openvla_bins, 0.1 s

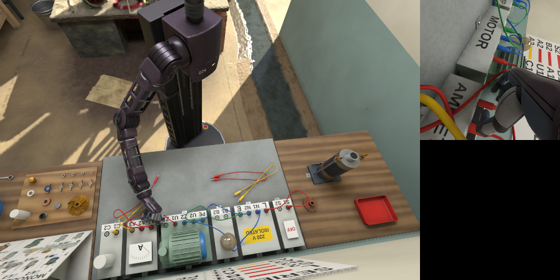R -250 359 879, -20 98 -4, 96 19 -19, 22, tips 14 15 90, 13 63 92, 5 36 62, -8 34 53, -18 32 50. Base. Camera 1026, 3 -45 -89

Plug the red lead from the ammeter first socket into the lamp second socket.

129 123 126 128 128 128 66 128 128 128 128 128 128 128 128 128 128 128 129 128 128 128 128 128 128
